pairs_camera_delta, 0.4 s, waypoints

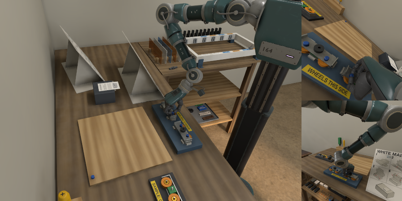R 107 67 1103, -4 80 60, -93 18 -30, 1, tips 18 35 106, 18 57 108, 7 45 63, -10 43 56, -22 42 51. Base. Camera 754, 4 -80 -60

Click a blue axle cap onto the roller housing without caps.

position x=+0 y=+1 z=+2 rotation rx=+0.2 ry=+0.1 rz=-0.1 grip=-1 thumb thumb_x=+2 thumb_y=+17 thumb_z=-11 index index_x=+4 index_y=-18 index_z=-12 middle middle_x=+0 middle_y=+0 middle_z=-1 ring ring_x=+0 ring_y=+0 ring_z=+0 little little_x=+0 little_y=+1 little_z=-1 | base forward=+0 left=+0 turn_left=+0.0
